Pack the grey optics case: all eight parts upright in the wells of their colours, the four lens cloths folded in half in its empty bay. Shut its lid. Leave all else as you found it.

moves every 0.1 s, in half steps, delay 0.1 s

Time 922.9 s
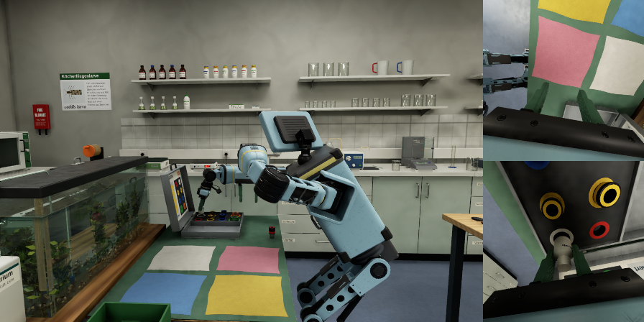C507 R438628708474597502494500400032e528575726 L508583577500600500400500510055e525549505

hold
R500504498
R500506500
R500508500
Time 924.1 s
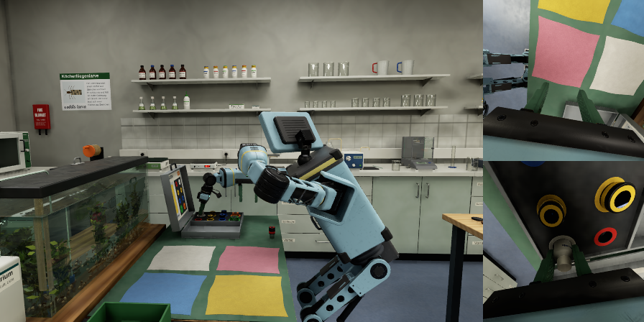C507 R438634708474597502494500400032e527577726 L508583577500600500400500510055e525549505

R500510500
hold
hold
R500502500500500500514
hold
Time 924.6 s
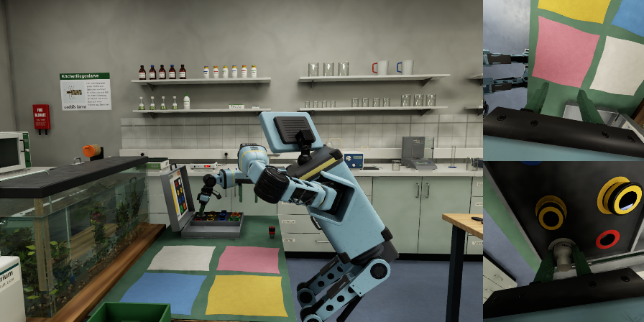C507 R438636708474596502494500400032e527578726 L508583577500600500400500510055e525549505

hold
hold
hold
hold
R500498502
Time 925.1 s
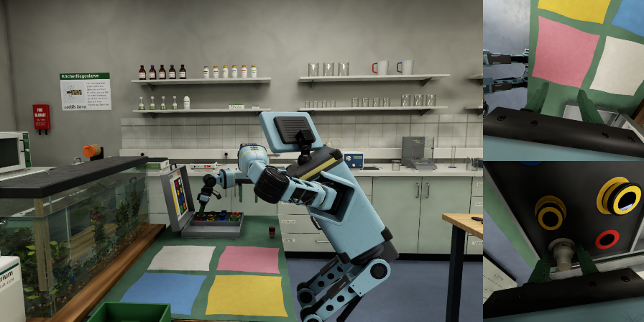C507 R438636708474596502494500400046e527578726 L508583577500600500400500510055e525549505

R500488502
R500472500
R500446498
R502426498
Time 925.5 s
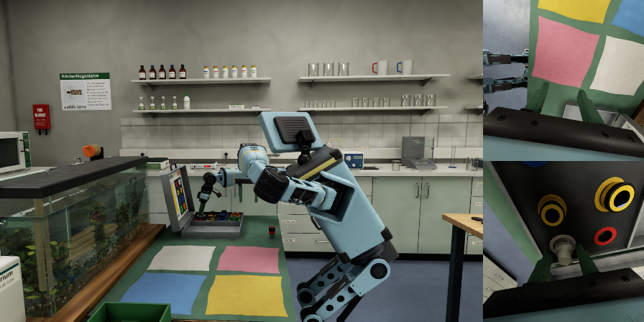C507 R438629708474596502494500400046e528575726 L508583577500600500400500510055e525549505

R513422489500496500500
R526428480500490500500e514462521
R545454462500482500500
R562482449500474498503
